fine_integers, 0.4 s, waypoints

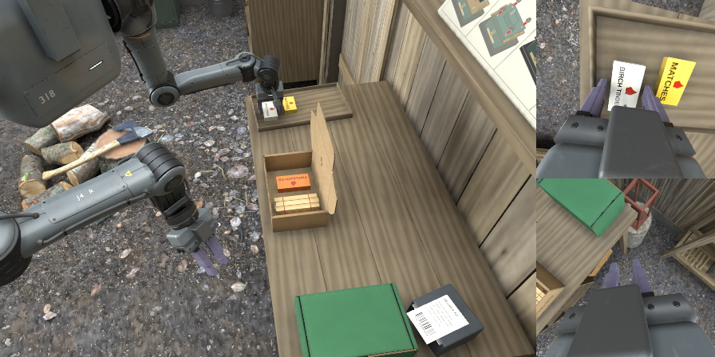R 529 -101 212, 58 -10 -81, -1 -99 11, 26. L 210 583 30, -14 16 -98, 76 65 -1, 64. Base. Camera 883 -363 989, -39 52 -76, 83 55 -5
52854,-10093,21231,28916,283,9229,2587,21017,58253,3032,-12404,-26709,-1226,6393,0,0,0

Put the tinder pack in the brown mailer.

52844,-10063,21169,28967,310,9249,2587,21058,58204,2527,-12344,-26784,-1308,5793,3,3,0
